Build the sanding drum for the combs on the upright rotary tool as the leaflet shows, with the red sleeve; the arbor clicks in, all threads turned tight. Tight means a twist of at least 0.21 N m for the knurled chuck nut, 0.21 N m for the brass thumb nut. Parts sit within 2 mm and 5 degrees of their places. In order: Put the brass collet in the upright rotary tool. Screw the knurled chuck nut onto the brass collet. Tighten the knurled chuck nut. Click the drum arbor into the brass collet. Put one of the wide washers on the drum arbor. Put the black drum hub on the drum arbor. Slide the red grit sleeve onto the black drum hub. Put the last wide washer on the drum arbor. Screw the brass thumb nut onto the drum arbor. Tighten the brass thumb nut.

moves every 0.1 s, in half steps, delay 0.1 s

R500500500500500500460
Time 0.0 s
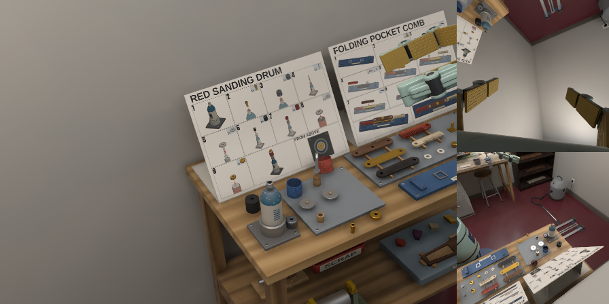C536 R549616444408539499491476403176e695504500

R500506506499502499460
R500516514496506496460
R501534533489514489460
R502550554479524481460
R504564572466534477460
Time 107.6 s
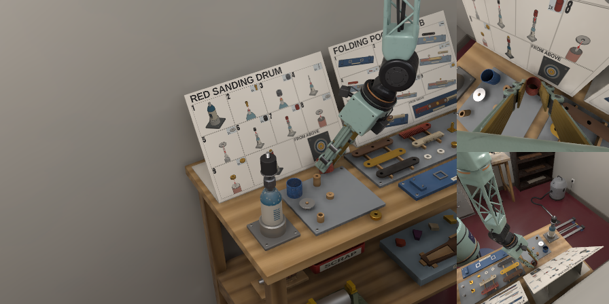C536 R544743564454587517561517577039e590551546

R489446511504498504500
R479426510507496510500
R472408497510492513500
R463400483513488513500
R459402467511486511500
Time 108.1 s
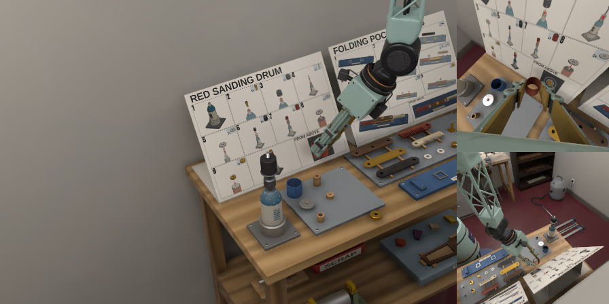C536 R539726565448583519557517580039e604538539

R457406453511482511500
R455412443511478511500
R454418436513476510500
R453424429511476511500
R453430423510476510500
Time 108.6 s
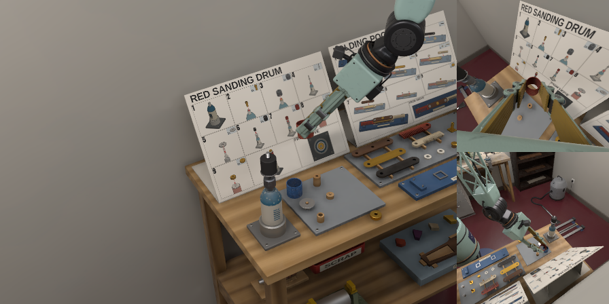C536 R528703551439577518541511590039e617525523

R453434420510476510500
R453438418510474510500
R451444413510474510500
R453448412507476510500
R453456409506476509500
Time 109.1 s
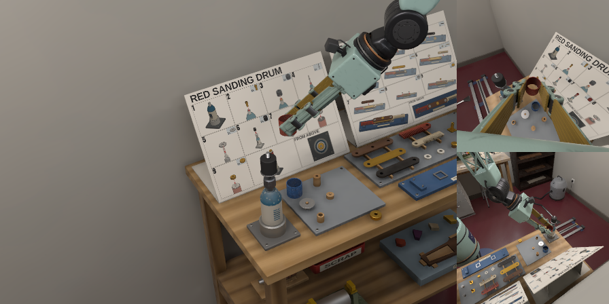C536 R516687530430570513521504598039e625520511

R454464411504476507500
R460480419503480506500
R468494433501484504500
R479508459500488503500
R489514480
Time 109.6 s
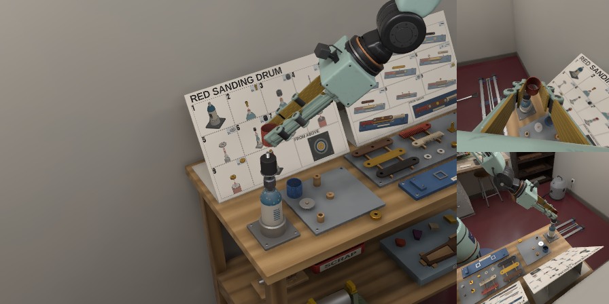C536 R506681510426567505506500600039e624520504

R497512494
R499508499499498499500
hold
hold
hold
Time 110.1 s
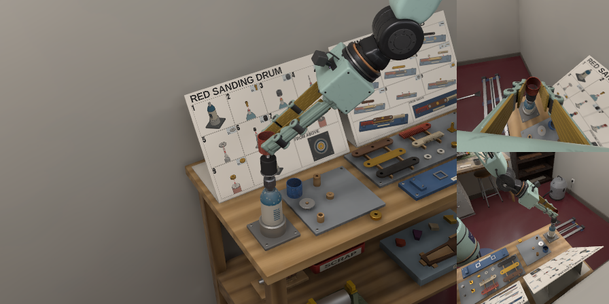C536 R505683509426568502503500600039e622521504

hold
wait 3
R500502500
R501506501501500501500
R501510501
R500512500500500503500
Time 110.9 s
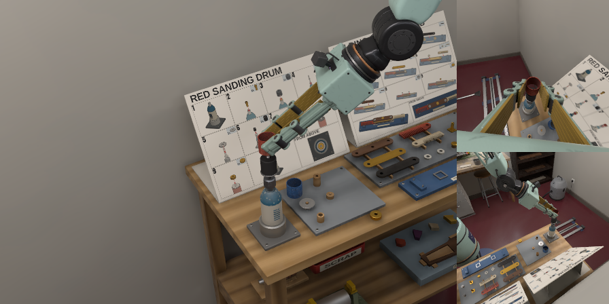C536 R505684509426567503503500600039e621522504

R500512500
R500512500
R501512499
R500512500
R500510500
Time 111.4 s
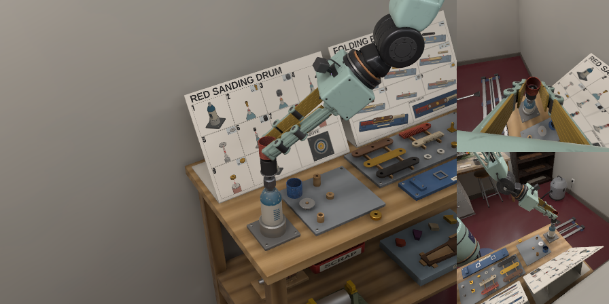C536 R505687509425567503504500600039e618523504

R500510500
R500510500
R500512500
R500512500
R503514500
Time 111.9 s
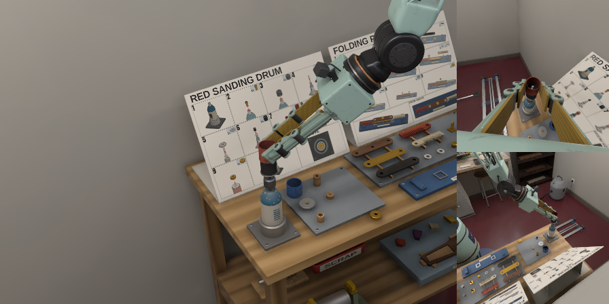C536 R505689509425566503504500600039e615525504

R500516500
R500512500
R500512500
R500512500
R501512499
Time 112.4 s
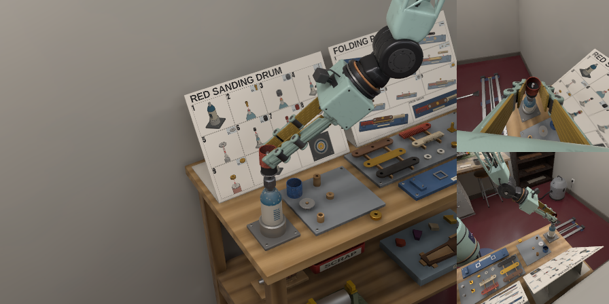C536 R505693509425566503504500600039e612527505

R500512500
R500512500
R501510501
R503510500
R501512499
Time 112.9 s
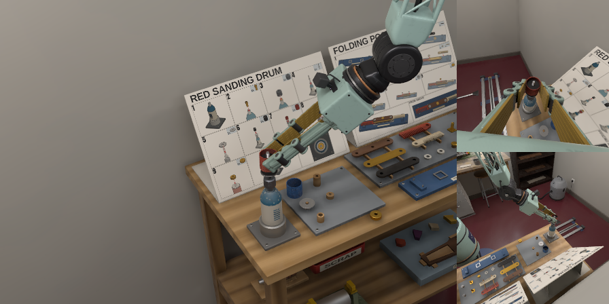C536 R505695509425566503503500600039e609528505

R501514499
R503516500
R503510500
hold
hold
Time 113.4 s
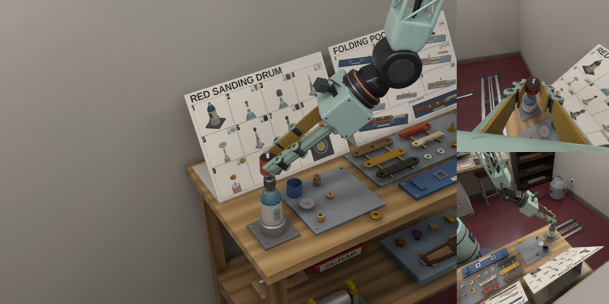C536 R505698509425566503504500600039e607530505

hold
R500500500
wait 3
R500500500500500500514
hold
hold
